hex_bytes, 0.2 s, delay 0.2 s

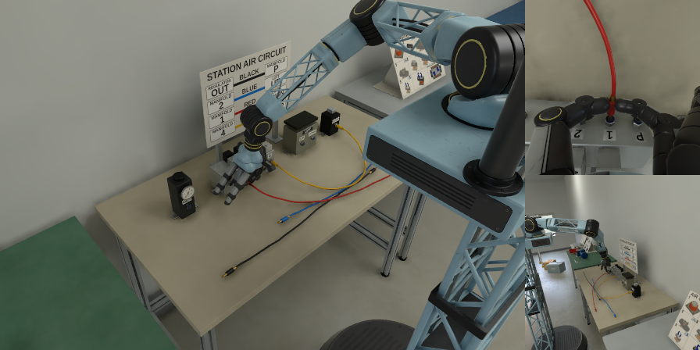R -51 962 1137, -12 99 7, -70 -3 -72, 5, tips 0 -16 157, 30 126 156, 0 13 159, -30 124 157. Base. Camera 1008, 0 63 78, 100 0 0

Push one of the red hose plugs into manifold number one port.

7BD7F6810800800800FFF800800800800800800800800800800800800800800800
